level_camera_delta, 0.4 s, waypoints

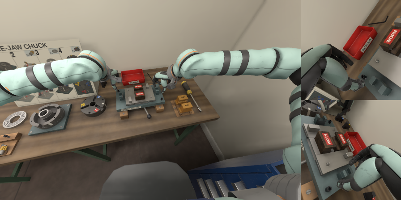R 46 362 339, -6 100 -4, -67 -1 74, 26, tips 13 13 104, 12 66 105, 5 37 62. L -162 364 361, 2 100 1, -3 1 -100, 26, tips 13 -13 105, 13 -65 105, 5 -36 62. Base. Camera 489, 1 80 59, 100 -2 0

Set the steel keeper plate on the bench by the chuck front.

R453498547490552516501t500501500i500500500m501500500 L558495443501475476501t500500500i500500500m500500500 B500500500
